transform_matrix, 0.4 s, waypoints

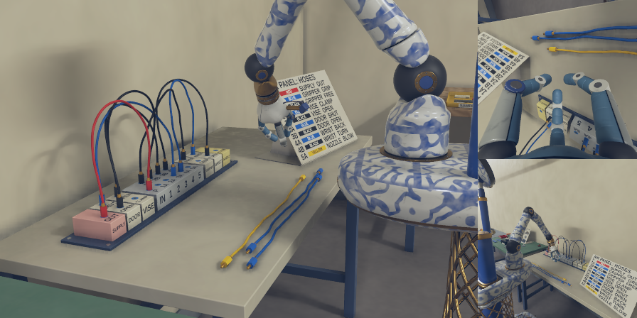R 414 -194 161, -11 -53 -84, 59 65 -49, 24, tips 0 -20 147, 18 10 146, -17 10 147. Base. Camera 110 1279 530, 27 -92 -27, -96 -27 -3
matrix: -0.803 0.586 -0.106 0.414 0.543 0.648 -0.533 -0.194 -0.244 -0.486 -0.839 0.161; gripper: 0.024; thumb: 0.000 -0.020 0.147; index: 0.018 0.010 0.146; middle: -0.017 0.010 0.147
base: 0.000 0.000 0.000

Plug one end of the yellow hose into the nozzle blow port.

matrix: -0.980 0.175 -0.091 0.383 0.190 0.706 -0.683 -0.223 -0.055 -0.686 -0.725 0.106; thumb: 0.000 -0.019 0.147; index: 0.017 0.011 0.146; middle: -0.018 0.010 0.146
